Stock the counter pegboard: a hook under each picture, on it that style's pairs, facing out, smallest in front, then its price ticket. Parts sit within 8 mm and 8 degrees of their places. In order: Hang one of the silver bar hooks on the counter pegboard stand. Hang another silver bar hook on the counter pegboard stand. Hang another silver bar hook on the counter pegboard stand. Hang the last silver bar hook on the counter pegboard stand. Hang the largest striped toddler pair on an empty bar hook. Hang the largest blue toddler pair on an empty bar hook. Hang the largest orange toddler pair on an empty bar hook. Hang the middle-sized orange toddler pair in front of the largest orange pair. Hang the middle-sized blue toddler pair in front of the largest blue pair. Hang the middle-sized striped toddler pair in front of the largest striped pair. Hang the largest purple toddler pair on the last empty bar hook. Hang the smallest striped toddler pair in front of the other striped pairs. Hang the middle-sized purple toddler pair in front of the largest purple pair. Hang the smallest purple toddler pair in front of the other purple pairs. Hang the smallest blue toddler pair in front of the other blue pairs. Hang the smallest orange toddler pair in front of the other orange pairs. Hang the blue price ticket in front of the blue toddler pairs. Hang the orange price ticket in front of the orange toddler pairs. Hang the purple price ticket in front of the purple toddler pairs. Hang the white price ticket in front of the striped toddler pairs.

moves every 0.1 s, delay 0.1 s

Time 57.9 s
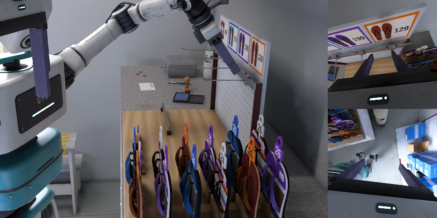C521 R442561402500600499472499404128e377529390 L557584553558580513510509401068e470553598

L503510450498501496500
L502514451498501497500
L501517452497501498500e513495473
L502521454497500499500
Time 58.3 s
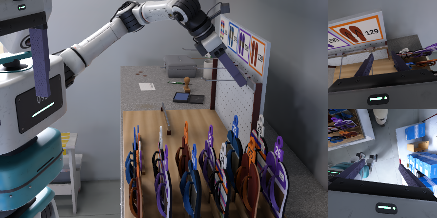C521 R442561402500600499472499404128e377529390 L558588531563577510509506401068e476550586

L503524456497500499500
L507526461497500499500
L510527469
L511523481
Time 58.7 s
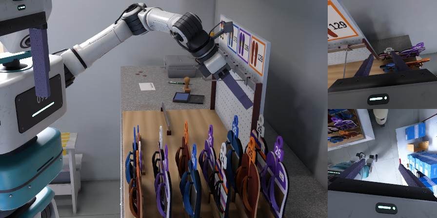C521 R442561402500600499472499404128e377529390 L560598512564577507509502400068e482550573

L510517491499501500500
L506509498
L503503500
hold
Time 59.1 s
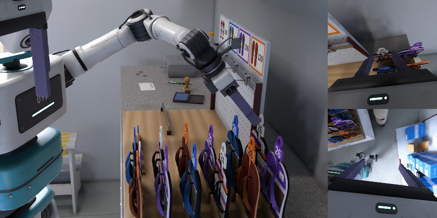C521 R442561402500600499472499404128e377529390 L564606506564577506509501400068e485554568

hold
hold
hold
L504504501
L510510501
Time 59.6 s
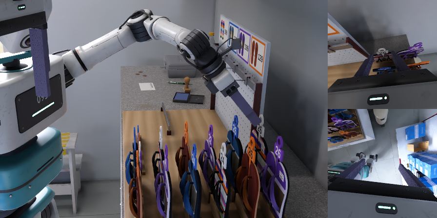C521 R442561402500600499472499404128e377529390 L564606506564577506508501400068e486554568

L515517501
L517520501
L514516501
L508510501
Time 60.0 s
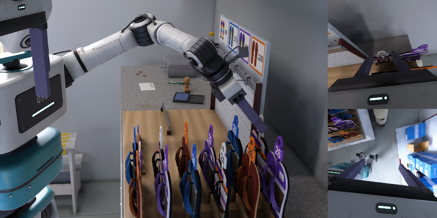C521 R442561402500600499472499404128e377529390 L570613506563577506509501400068e488558567

L503505501
hold
hold
L500500500500500500478
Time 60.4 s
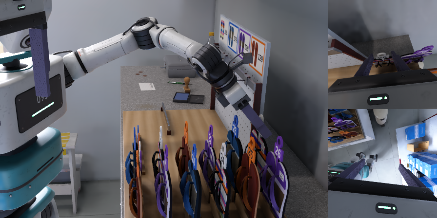C521 R442561402500600499472499404128e377529390 L572616507564577506508501400068e489560566

hold
hold
hold
hold
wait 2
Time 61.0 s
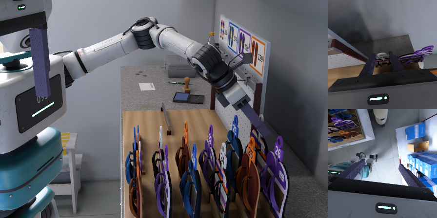C521 R442561402500600499472499404128e377529390 L572616507564577506508501400049e489560566

hold
L500491500500500500495
L500482500
L500475500e495488497
L500472500500500499500
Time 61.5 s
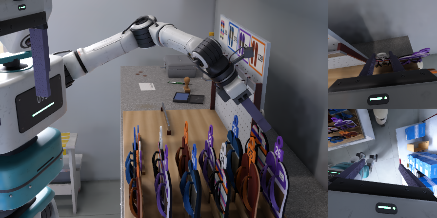C521 R442561402500600499472499404128e377529390 L572611507563577506508501400049e488558566

L497470501500499499500
L494469503
L491460505501499498500
L488451506502498498500
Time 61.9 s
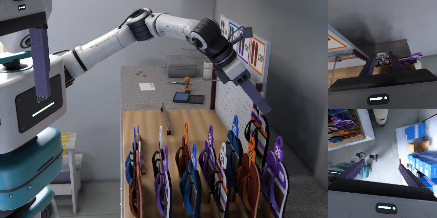C521 R442561402500600499472499404128e377529390 L570597508564576507509501400049e486553565

L486448506502498498500
L487448506502498498500
L486449507502498498500
L483449506501498498500
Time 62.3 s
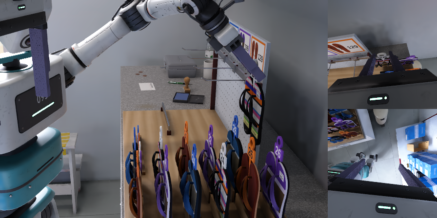C521 R442561402500600499472499404128e377529390 L564574511566574511512503401049e480544564

L477452505501499497500e482479499
L470457503500500497500e480479504
L462466501500501496500
L456478500499502495500
